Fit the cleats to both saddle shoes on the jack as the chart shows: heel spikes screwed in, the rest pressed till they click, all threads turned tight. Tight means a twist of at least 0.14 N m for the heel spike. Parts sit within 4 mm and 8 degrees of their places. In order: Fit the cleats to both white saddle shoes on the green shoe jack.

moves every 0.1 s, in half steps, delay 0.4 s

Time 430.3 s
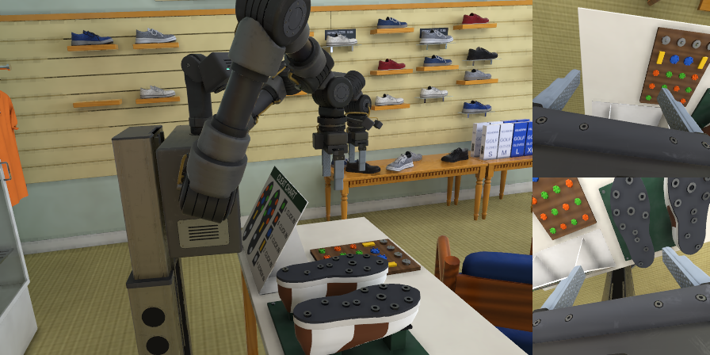C517 R535579485500600500508500400110e502484431 L576600597500600500508500400110e520520622

hold
R500496500 L500496500
R500488500e500488500 L500488500e500488500
R500478500e500476500 L500476500e500476500
R498466499e502464501 L500466500e500466500
R498458499e500460500 L498458499e500458500
R500446500e496454498 L500446500e498452499
R500444500e494454499 L500444500e499450497
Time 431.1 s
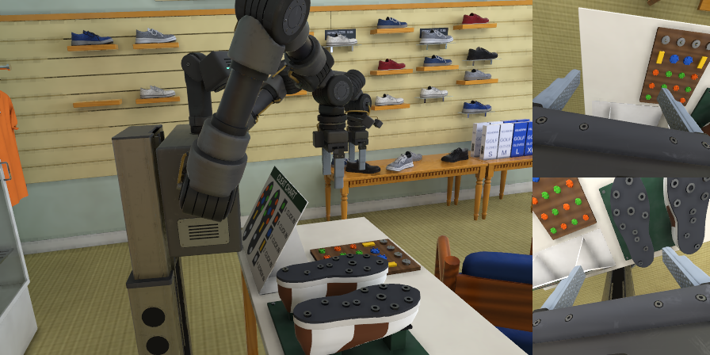C517 R535577485500600500508500400110e502482431 L576598597500600500508500400110e520518622

R500450500e496456498 L500450500e498454499
R500458500e500458500 L498456499e500458500
R500462500e502458501 L500460500e500460500
R500460500e500458500 L500460500e500458500
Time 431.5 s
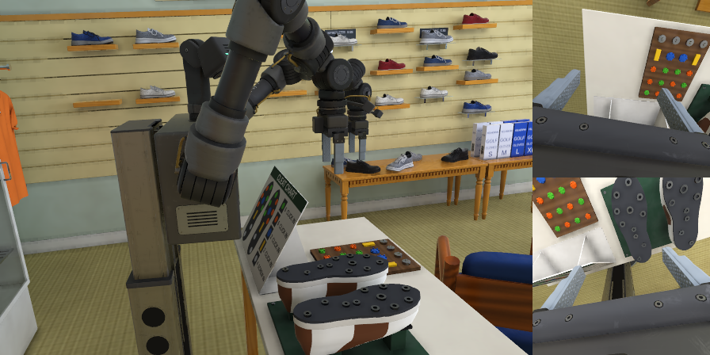C517 R535567485500600500508500400110e501473431 L576588597500600500508500400110e519509622

R500458500e500458500 L500460500e500458500
R500456500e500458500 L500456500e500458500
R498458499e500458500 L500458500e500458500
R498458499e500458500 L500458500e500458500
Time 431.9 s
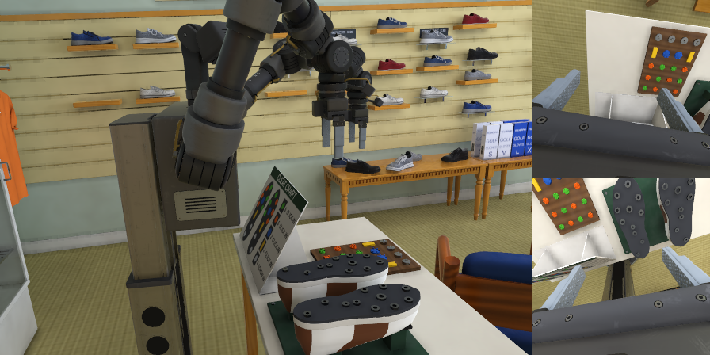C517 R535557485500600500508500400110e501464431 L576578597500600500508500400110e519500622

R500460500e502458501 L498460499e500458500
R500460500e502458501 L500458500e500458500
R500460500e502458501 L500458500e500458500
R500456500e500458500 L500458500e500458500
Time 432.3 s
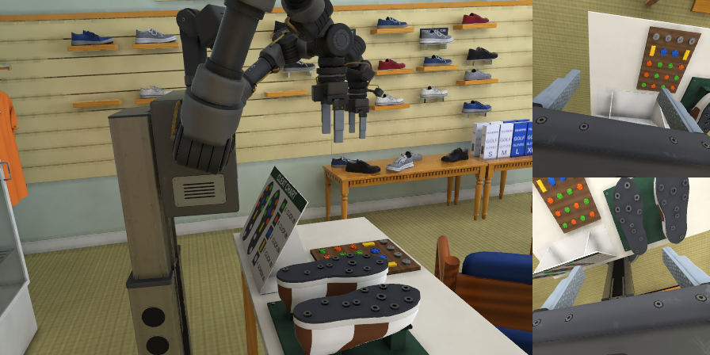C517 R535549485500600500508500400110e501455431 L576570597500600500508500400110e519491622

R500456500e500456500 L498458499e500458500
R500456500e500456500 L500456500e500458500
R498458499e502456501 L500458500e500458500
R500462500e504458502 L500462500e502460501
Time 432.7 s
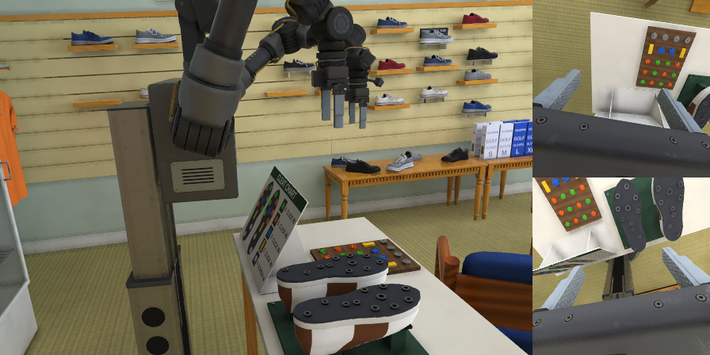C517 R535541485500600500508500400110e501447431 L576562597500600500508500400110e519482622

R500470500e508460502 L500468500e503464504
R500480500e506470501 L500478500e501474503
R500490500
hold
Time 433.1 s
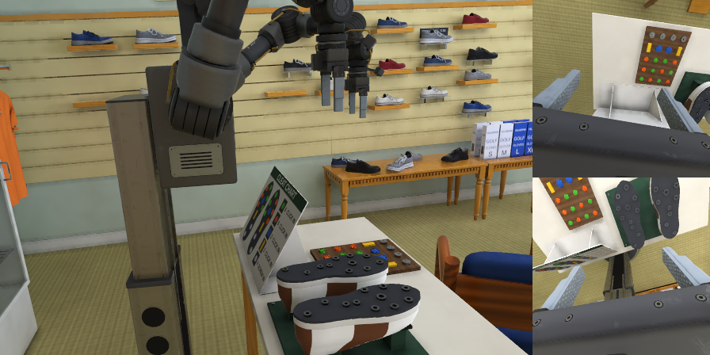C517 R535532485500600500508500400110e501438431 L576553597500600500508500400110e519474622

hold
hold
hold
B497500502
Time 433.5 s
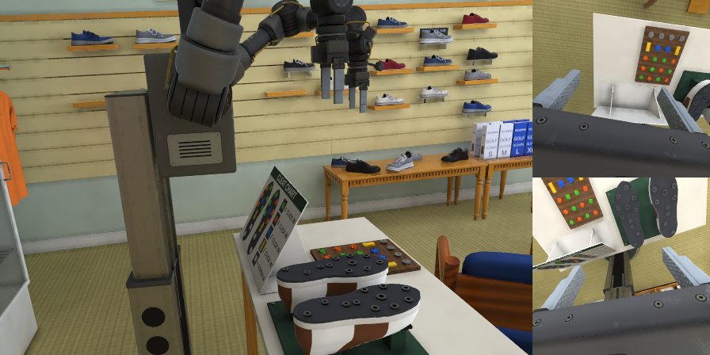C517 R535530485500600500508500400110e502434431 L576551597500600500508500400110e520471622

B486500508
B472500516
B459499524
B450499531
R481494501 L483492502 B442498534
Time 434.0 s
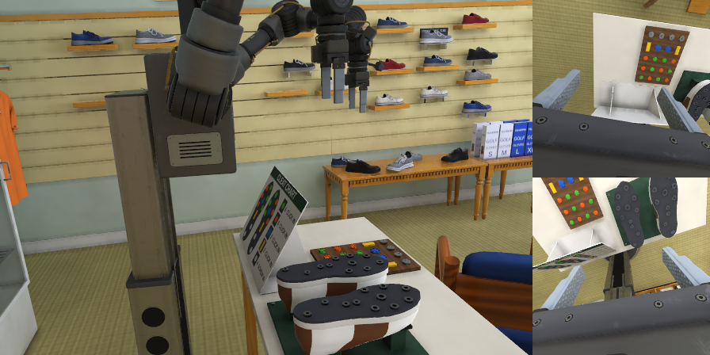C517 R535530485500600500508500400110e500434431 L575551597500600500508500400110e516471623

B440498535
B442498534
B449499529
L508502497 B458499524
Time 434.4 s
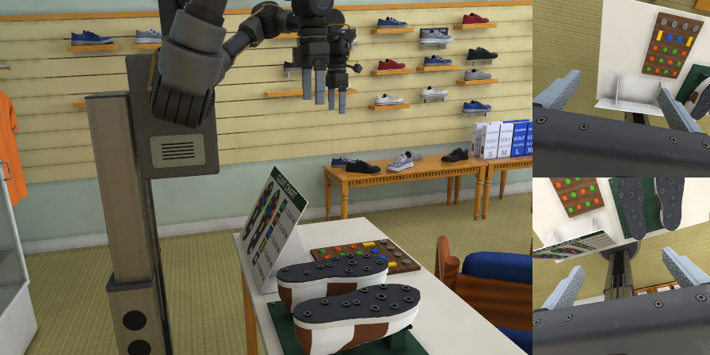C517 R518529490500600500516500401110e486434434 L549551605500600500516500401110e486471626

B471499517
R509502500 L509502500 B485500508
L511504501
hold
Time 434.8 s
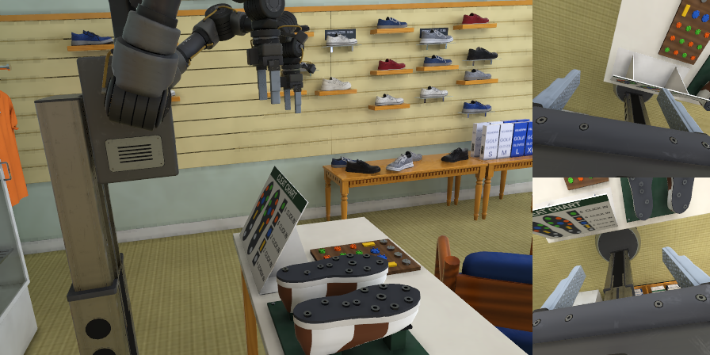C517 R494529494500600500525500403110e471434436 L514550612501600500525500403110e453471627

hold
hold
hold
hold
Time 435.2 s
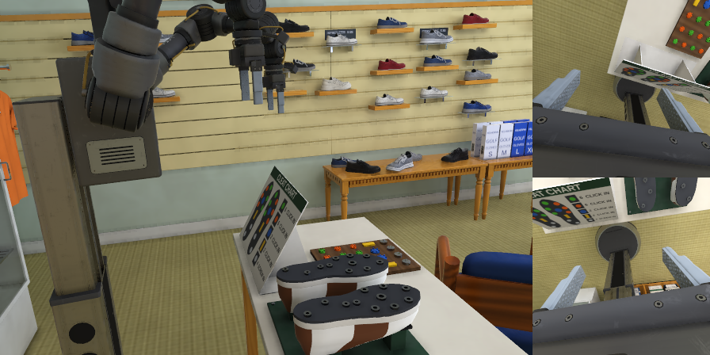C517 R489529495500600500528500404110e468434436 L507550613501600500527500404110e447471627

hold
hold
hold
hold
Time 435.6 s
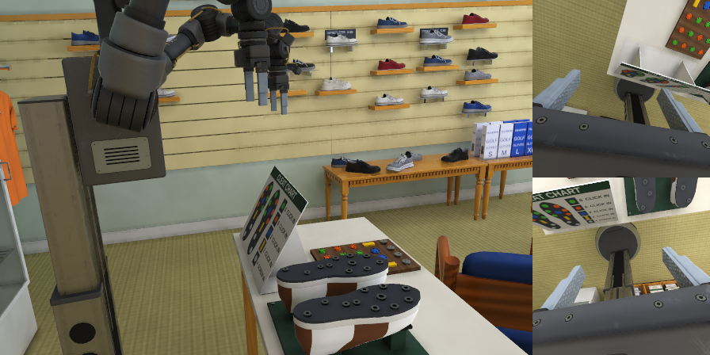C517 R490529495500600500527500404110e468434436 L507550613500600500527500404110e448471627

B500500499
B501500494
B502500485
B503500474
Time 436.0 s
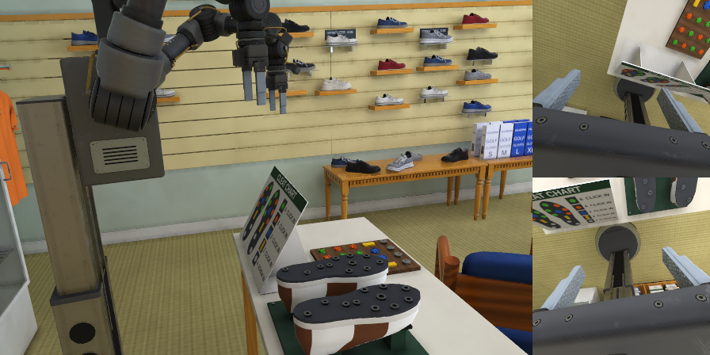C517 R491529495500600500527500404110e468434436 L508551613500600500527500404110e448471627

L506500497 B505500464
L505500494 B507500456
R503500495 B508500448
R500500496 B509500440
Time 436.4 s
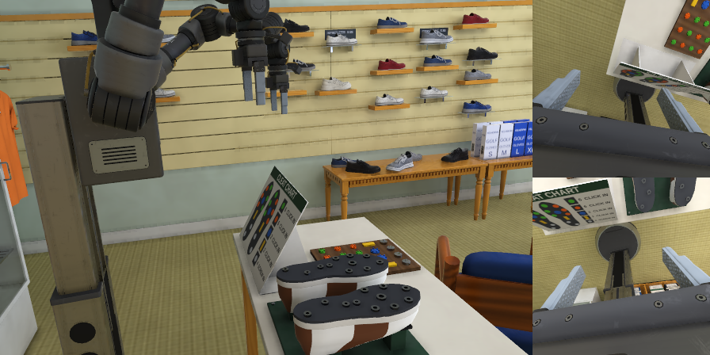C517 R490529493500600500525500403110e466434433 L511550610500600500525500403110e454471625

B509499434
L499498497 B510499429
B511499425
L502500496 B512499421
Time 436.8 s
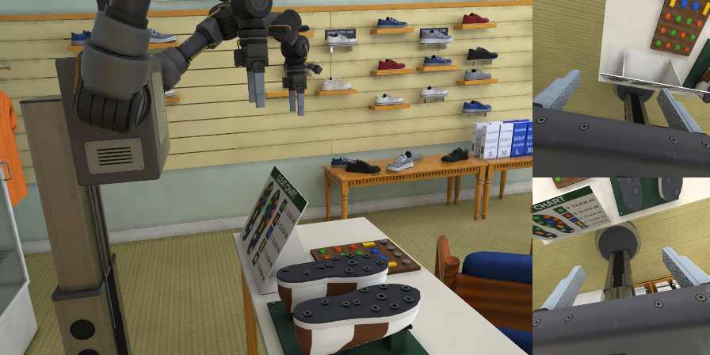C517 R492529479500600500511500401110e458434423 L529551592500600500511500401110e475471614

B512499420
B512499418
B512499419
B511499421
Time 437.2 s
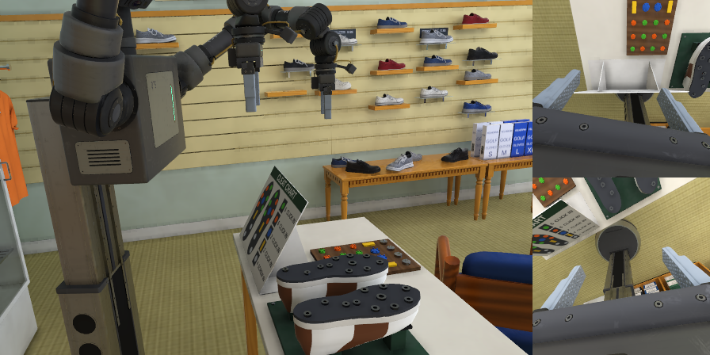C517 R489529459500600500489500401110e444434411 L550550562500600500489500401110e503471594

B511499424
B511499428
B510499434
B509499440
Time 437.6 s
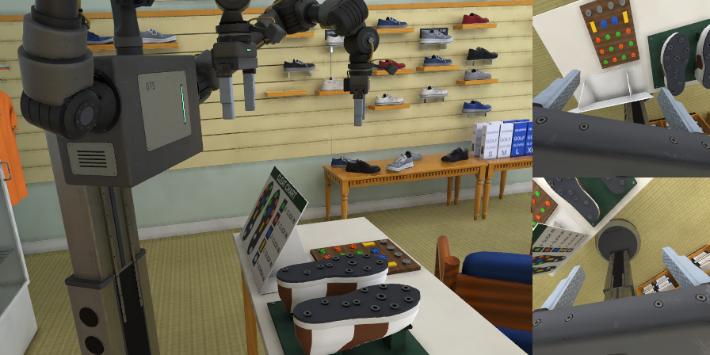C517 R482529438500600500465500406110e426434403 L566551522500600500465500406110e528471565

B508499447
L498498504 B506499455
B505500464
L499498506 B504500472
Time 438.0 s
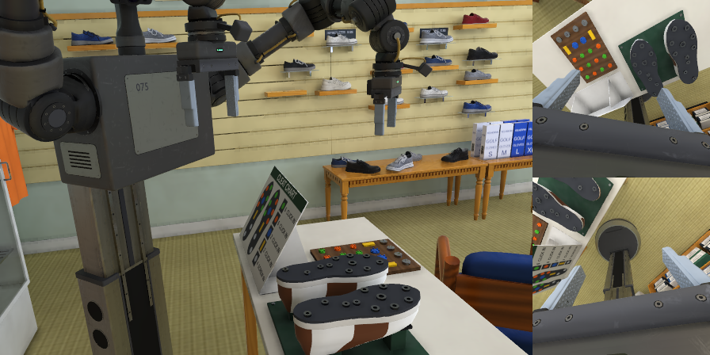C517 R471529421500600500446500416110e410434399 L571551486500600500446500416110e543471537

B503500481
R503500504 B501500491
L502500505
L500500504
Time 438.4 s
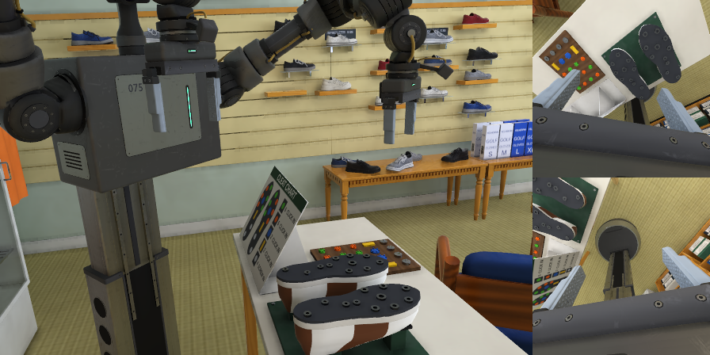C517 R463529413500600500436500423110e401434398 L570550464500600500436500423110e548471521

hold
hold
hold
L503510508500500500480
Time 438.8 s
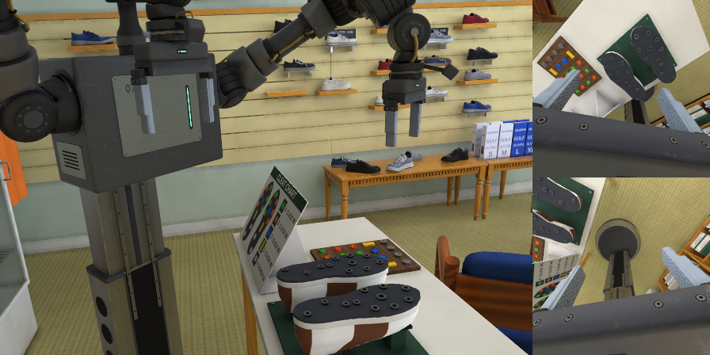C517 R461529412500600500434500425110e399434398 L570550461500600500434500425110e549471519

L506522523
L508540545500506500500
L513554561500514500460
L516572578500520500460
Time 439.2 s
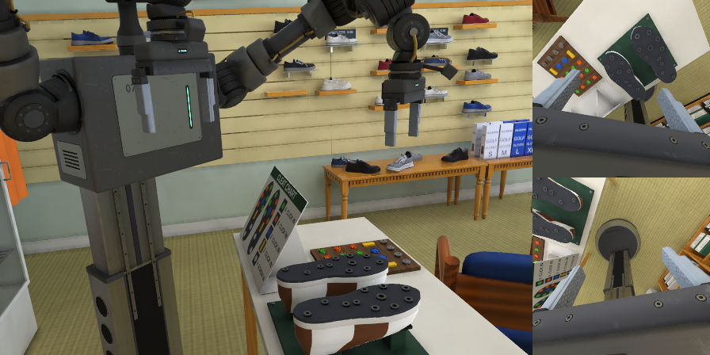C517 R461529412500600500434500425110e400434398 L570551461500600500434500425110e549471520

L519582589500522500460
L520588596500522500472e519546580
L519590598500524500500e517558583
L519590598500526500500e516570583
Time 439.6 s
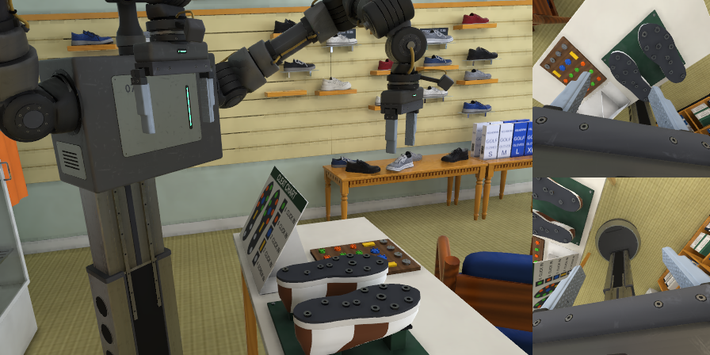C517 R461529412500600500434500425110e400434398 L572560471500600500429500429069e554477530

L520590596500528500500e513580579
L521592594500528500500e506578580
L520594592500526500500e501578572
L519598589500526500500e495582570
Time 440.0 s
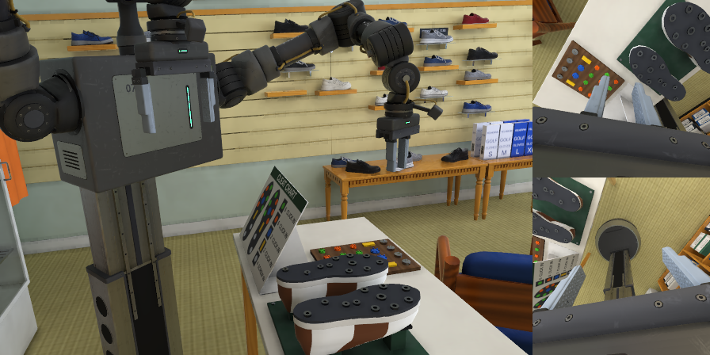C517 R461529412500600500434500425110e399434398 L576578490500600500419500442034e558489547

L518596586501526498500e491576561
L519598584501524498500e487572554
L521602581501522498500e488572545
L518606577500520500500e488566532
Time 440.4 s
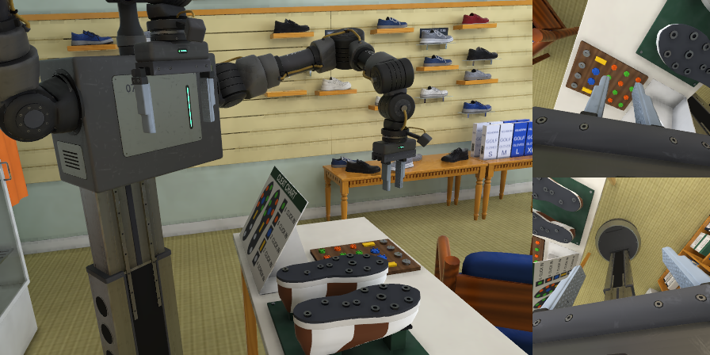C517 R461529412500600500434500425110e400434398 L580597510499600500409499459034e558506562

L519604568500518500500
L517590554
L514574539
L509548523
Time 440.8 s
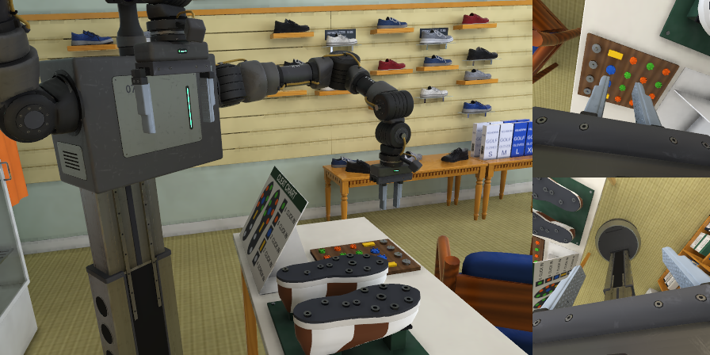C517 R461529412500600500434500425110e399434398 L585618527500600500403500475034e556520571

L504530513
hold
L500504500
hold
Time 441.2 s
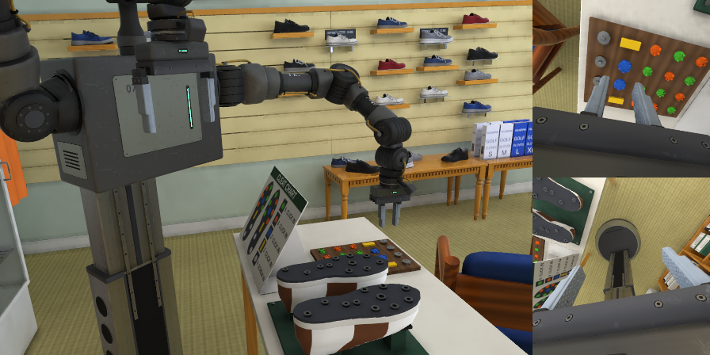C517 R461529412500600500434500425110e399434398 L588636537499600501402499481034e556527571

hold
hold
hold
hold
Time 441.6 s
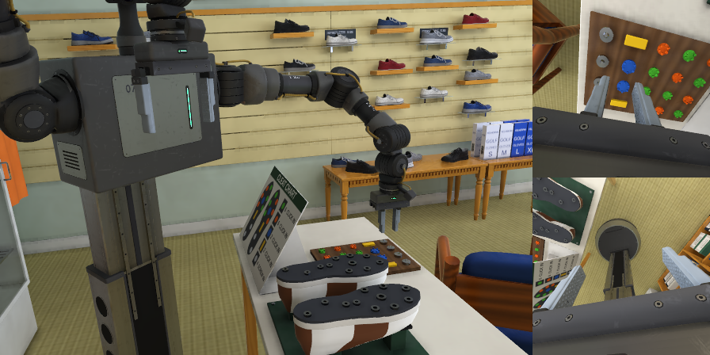C517 R461529412500600500434500425110e399434398 L588639538500600500402500481034e556528571

L498498499
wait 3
L509508491
L520518483
L529528475
L535534471
L538540470
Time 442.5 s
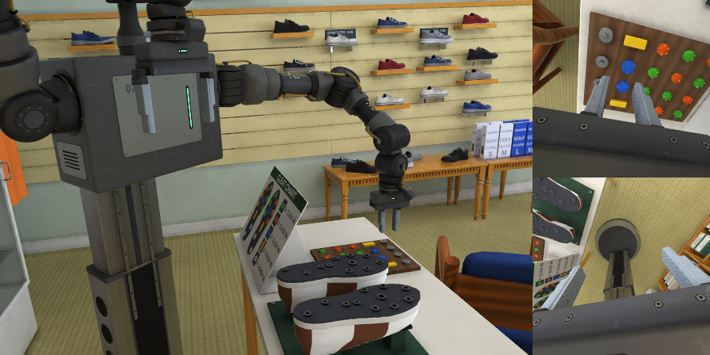C517 R461529412500600500434500425110e399434398 L588639538500600500402500481034e556529570

L534544473
L528550476
L521552482
L512540490
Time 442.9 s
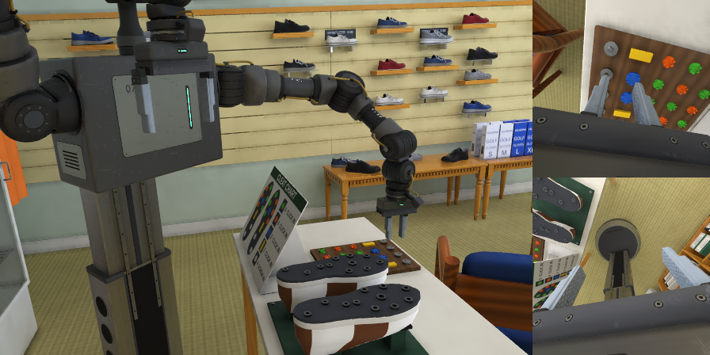C517 R461529412500600500434500425110e399434398 L594645533499600500402500481034e559534559

L504522497
L500508500
hold
L500500500498500499500
